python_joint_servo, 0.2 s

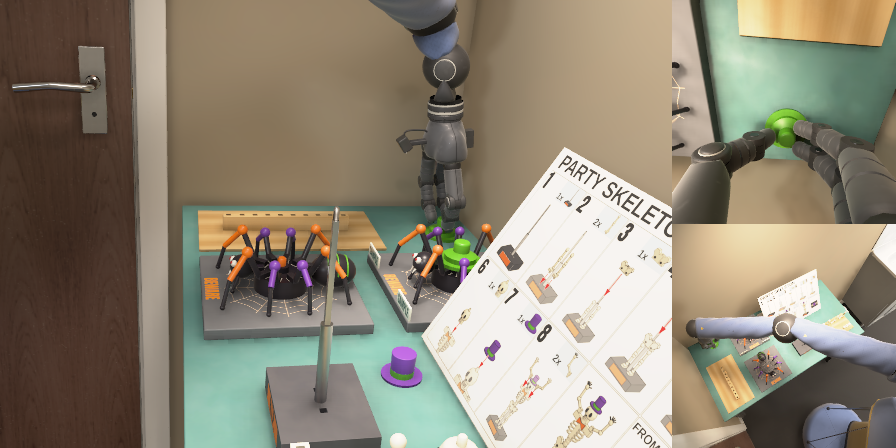R joints 83 10 -122 27 -64 18 66, 1075 -290 841, 10 -8 -99, 65 76 0, 22, tips 0 -22 177, 15 22 178, -15 22 178. Torso joints 810. Base. Camera 20 -826 1276, 75 55 -37, 61 -79 8
arm.servo_j([1.450, 0.173, -2.123, 0.476, -1.111, 0.317, 1.155])
arm.gripper.move(0.022)
arm.move_thumb(0.000, -0.022, 0.177)
arm.move_index(0.015, 0.022, 0.178)
arm.move_middle(-0.015, 0.022, 0.178)
torso.move(0.810)
base.move(0.000, 0.000, 0.000)

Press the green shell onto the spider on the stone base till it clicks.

arm.gripper.move(0.012)
arm.move_thumb(0.000, -0.016, 0.177)
arm.move_index(0.015, 0.017, 0.178)
arm.move_middle(-0.015, 0.017, 0.178)
